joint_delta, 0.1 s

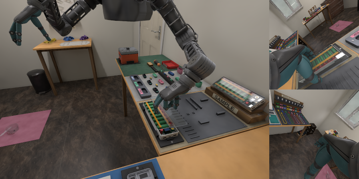R joints 49 18 -50 111 22 -105 54, 529 -36 313, 0 0 -100, 100 0 0, 96, tips 15 -12 123, 21 106 124, 4 106 125, -13 107 122. L joints -39 22 44 108 74 -73 -67, 249 517 59, 0 0 -100, -85 52 0, 73, tips 15 -2 124, 23 -90 125, 6 -90 126, -10 -41 61. Torso joints 455. Base. Camera 659 715 431, -61 -58 -53, -69 73 0

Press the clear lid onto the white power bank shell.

L527505462502469516534485t500497500i500501500m500503500r500500500 B500500500
